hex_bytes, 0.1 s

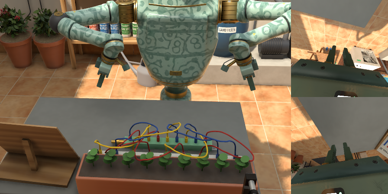R -228 823 1304, -38 93 5, -10 1 -99, 24. L 426 820 1241, 37 93 -3, 10 0 100, 24. Base. Camera 993, -2 57 82, 100 3 0

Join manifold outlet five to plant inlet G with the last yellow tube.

done
